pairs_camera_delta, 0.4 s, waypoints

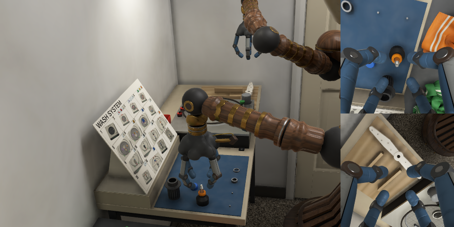R 417 -313 1909, 9 90 43, -26 43 -86, 55, tips 0 -37 179, 37 0 179, 0 38 179, -37 0 179. L 103 217 1199, 10 90 43, 64 27 -72, 59, tips 0 39 179, 40 0 179, 0 -39 179, -40 0 179. Camera 1679, -10 -90 -43

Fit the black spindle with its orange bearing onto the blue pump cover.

R: position x=+0 y=+0 z=+0 grip=+1 index index_x=+1 index_y=+0 index_z=+0 ring ring_x=+0 ring_y=+0 ring_z=+0 | L: position x=+7 y=+68 z=+34 rotation rx=+0.1 ry=+0.1 rz=+0.0 grip=+1 index index_x=+0 index_y=+0 index_z=+0 middle middle_x=+0 middle_y=+0 middle_z=+0 ring ring_x=+0 ring_y=+0 ring_z=+0
